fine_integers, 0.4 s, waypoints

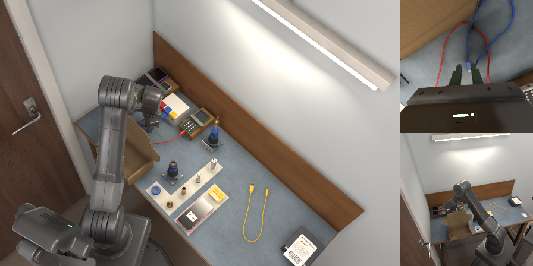R 573 4 42, -7 10 -99, 83 56 0, 22. Base. Camera -320 -318 1644, 50 5 -86, 22 -97 7
57347,430,4178,-14301,-26754,-836,2185,0,0,0

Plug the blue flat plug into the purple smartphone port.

57779,737,1314,-14286,-26728,-955,1971,12,-4,0
